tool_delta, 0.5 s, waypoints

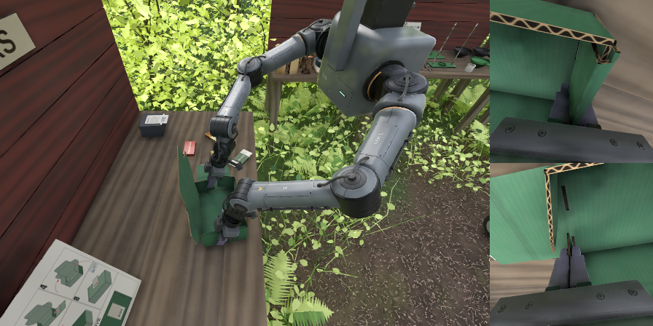R -133 800 655, -33 94 -9, 23 -1 -97, 6. L -73 823 414, -33 94 -8, 22 0 -97, 13. Base. Camera 855, 1 72 70, 100 -2 0

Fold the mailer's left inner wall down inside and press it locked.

R519499511501496499494 L502500500500500497487 B500500500
